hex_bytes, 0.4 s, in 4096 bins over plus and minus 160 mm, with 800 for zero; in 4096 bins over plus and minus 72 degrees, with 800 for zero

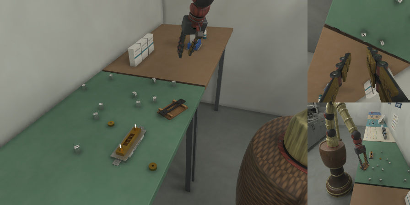R 119 413 1002, -18 91 37, -98 -12 -18, 36. Base. Camera 618, -4 57 82, 100 7 0

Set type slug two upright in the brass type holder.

77C953C5C87599E830BA5800800800
